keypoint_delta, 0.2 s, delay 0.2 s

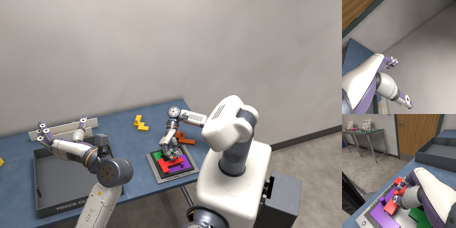R 49 1148 1018, 36 73 -58, -77 -11 -63, 3, tips 15 34 125, 16 58 126, 7 45 65, -10 42 58, -22 41 52. L -282 585 637, -33 -7 94, 94 -1 33, 96, tips 15 12 123, 21 -106 124, 4 -106 125, -13 -107 122, -28 -104 102. Camera 1220, 2 65 76, 100 -3 0

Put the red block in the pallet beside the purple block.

R504500499487505497493506504t500507498i501491497m500500500r500500500l501500500 L500500500500500500500500500
